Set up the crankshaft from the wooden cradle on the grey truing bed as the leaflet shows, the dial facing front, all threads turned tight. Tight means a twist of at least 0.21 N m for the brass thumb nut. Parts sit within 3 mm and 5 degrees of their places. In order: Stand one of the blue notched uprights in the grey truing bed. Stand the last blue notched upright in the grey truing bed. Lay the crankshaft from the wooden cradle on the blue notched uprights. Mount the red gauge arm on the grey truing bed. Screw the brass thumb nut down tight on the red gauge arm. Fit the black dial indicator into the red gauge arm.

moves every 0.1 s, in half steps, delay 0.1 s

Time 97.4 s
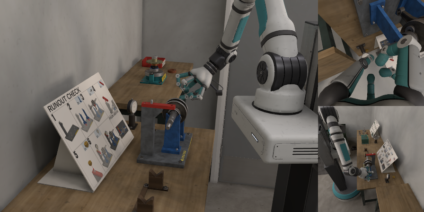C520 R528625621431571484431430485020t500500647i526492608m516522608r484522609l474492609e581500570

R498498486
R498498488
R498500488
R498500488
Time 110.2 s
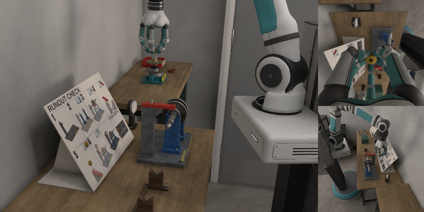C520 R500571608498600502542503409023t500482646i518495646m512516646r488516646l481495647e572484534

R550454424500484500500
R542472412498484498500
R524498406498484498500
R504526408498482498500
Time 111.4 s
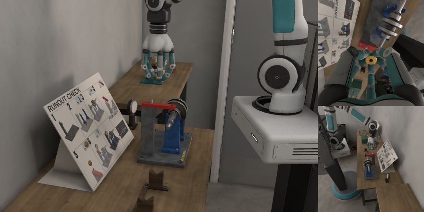C520 R498593564500600500571500430023t500482646i518495646m512516646r488517646l481495647e576482523

R492544494
R498530498
R502514500
hold
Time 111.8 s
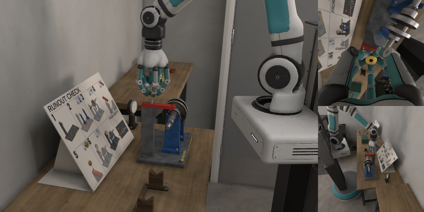C520 R496602563500600500572500431023t500482646i518495646m512516646r488517646l481495647e571483525

hold
hold
Ri487505493m486486489r512486490
hold
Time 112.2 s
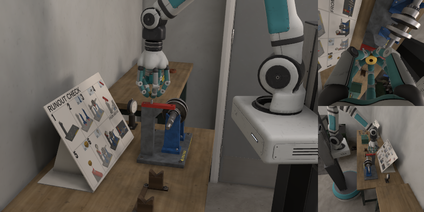C520 R496602563500600500572500431023t500482646i518495646m512516646r488517646l481495647e571483525

R500500502
hold
hold
hold
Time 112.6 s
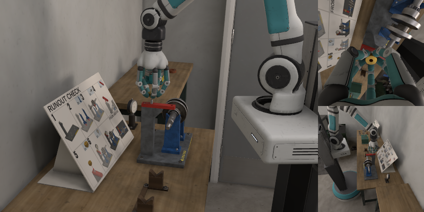C520 R496603563500600500572500431023t500482646i518495646m512517646r488517646l481495647e571483525

R502500502
R500500502
R500502502
R500504500
R502506500
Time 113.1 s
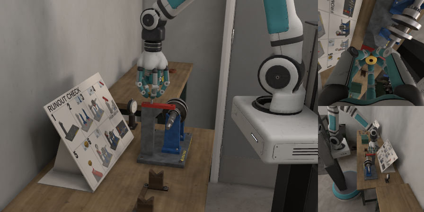C520 R496603563500600500572500431023t500482646i518495646m512517646r488517646l481495647e570483525

R502506500
R502506500
R502508500
R502508500
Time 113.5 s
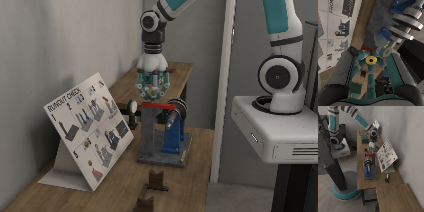C520 R496605563500600500572500431023t500482646i518495646m512517646r488517646l481495647e570483526

R502508502
R502508502t501514492l519506488
R500508500
R500504502t501514492i488504494r512487491
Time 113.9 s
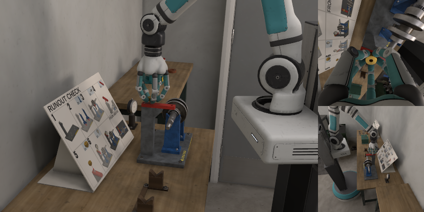C520 R496607563500600499572500431023t500482646i518495646m511517646r488517646l481495647e569484526

R502498502
hold
hold
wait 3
R502498500500508500500
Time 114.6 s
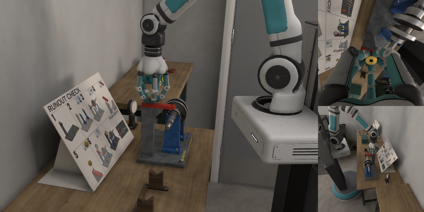C520 R496607563500600499572500431023t500483646i518495646m511517646r488517646l481496646e569484526

R502498498500520500500
R504498498500540500500t501514492r512485489l519504489
R504498498500558500500
R502498498500580500500
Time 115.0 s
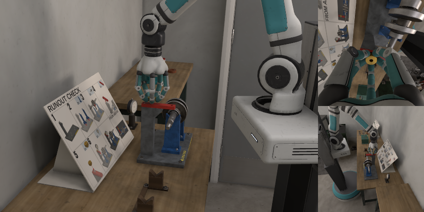C520 R496607563500600500555500416023t500482646i518495646m512517646r488517646l481496646e569484526

R502498498500596500500
R502498498500602500500
R502498498500602500500
R500498498500602500500t501514492i488505493m485485488r512486490
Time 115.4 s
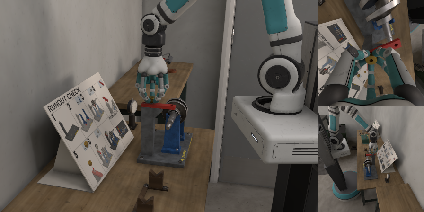C520 R496607563500600500477500403023t500482646i518495646m512517646r488517646l481496646e569484526

R500498498500604500500
R500498498500604500500
R500498498500604500500
R498498500500602500500
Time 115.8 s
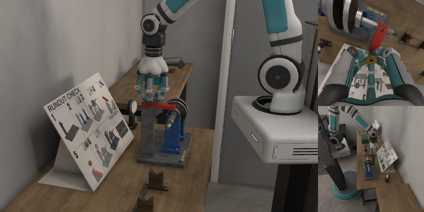C520 R496607563500600500421500439023t500482646i518495646m512516646r488517646l481495646e569484526

R498498500500602500500
R498498500500604502500
R498498500500598502500
R498498500500574500500
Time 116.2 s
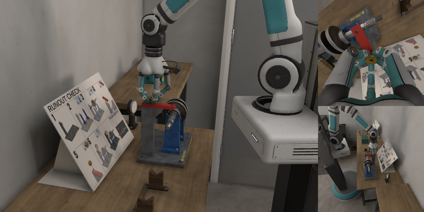C520 R496607563500600500401500513023t500482646i518495646m512516646r489517646l481495646e569484526

R498498502500548500500t501514492m484486488r511485490
R498496502500536500500t501514492
R500496502500534500500t501514492i488506493
R500498502500534500500t501514492
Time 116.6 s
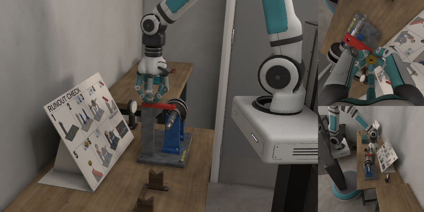C520 R496607563500600499414500551023t500482646i518495646m512517646r488517646l481495646e569484526

R500498502500538502500t501514492
R500498502500562502500t501514492
R500498502500588500500t501514492r512486491
R500498502500600498500t501514492i488505494
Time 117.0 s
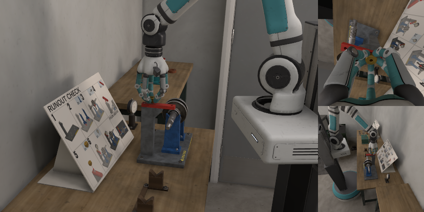C520 R496607563499600499439500579023t500482646i518495646m512517646r488517646l481495646e569484526

R500498504500604500500t501514492r512486490
R500498504500604500500t501514492
R502498504500602500500t501515492
R502498502500602500500t501515492i488505493
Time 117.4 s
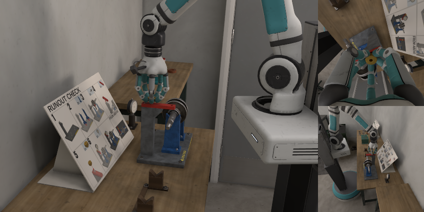C520 R496607563500600499513501599023t500482646i518495646m512517646r488517646l481495646e569484526

R502498502500602500500t501515492l519504490
R502498502500602500500t501515492m484485488
R504498502500602500500t501515492
R504498502500602500500t501515492r511486491l519505489
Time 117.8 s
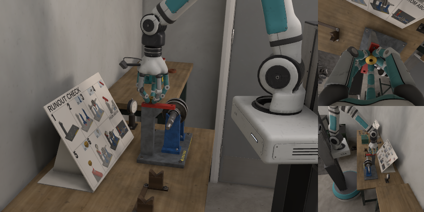C520 R496607563499600499579501562023t500482646i518495646m511517646r488517646l481495647e569484526

R504498502500604498500t501515491r512486490
R504498500500604498500t501515491
R504498500500596500500t501515491
R504498500500558500500t501514492
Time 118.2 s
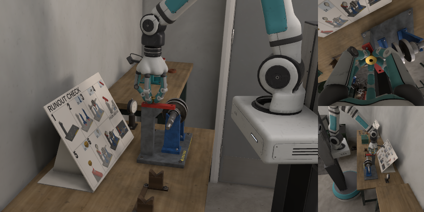C520 R496607563500600500599500488023t500482646i518495646m511517646r488517646l481495647e569484526

R504498498500520500500t501514492r512486491
Rt501515492
Rt501515492r512486490
Rt501511494i491504495m488489491r509489493l515504492
R504496498500490500500t500504498i497501499m496496498r503496498l505501498
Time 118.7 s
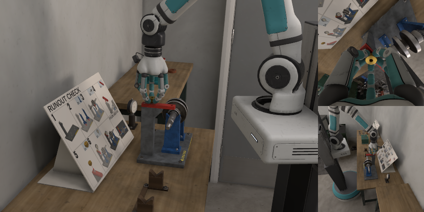C520 R496607563499600500596501471023t500482646i518495646m511517646r488517646l481495647e569484526

R506492496500478500500t500499500i501500500m500501500r500501500l499500500
R506492496500458500500r500501500
R504494498500438500500t500500499i500500499m500501499
R504498498500418500500i500500499m501501500r499501500l499500500
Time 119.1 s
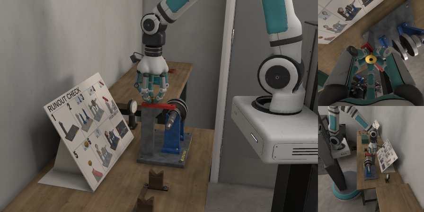C520 R496607563499600500599501487027t500479647i520495647m512518647r487518647l480494647e570484526

R504500498500404500500t500499499i501499499m502502500r498503500l497499500
R502500500500398500500t500498499i502498499m502502500
R502498500500396500500t500498499r499502500
R502498500500394500500t500499500
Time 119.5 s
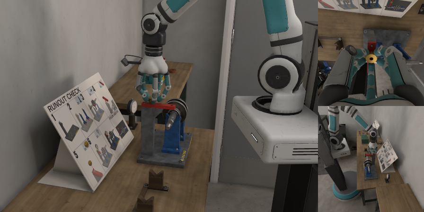C520 R496607563499600500584501554030t500478646i523494647m513519646r486520647l478494647e570484526

R502498500500396500500l499500500
R502498500500396500500t500499501l499499500
R500498500500396500500
R500500500500396500500
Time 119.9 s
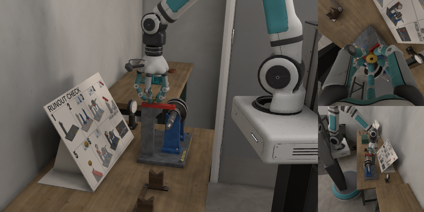C520 R497606562500600500510500599033t500476646i523493646m514520646r486520647l476493647e570483526

R502500502500396500500t500499500m501500500
R502498502500396500500
R502498500500396500500
R502500500500396500500
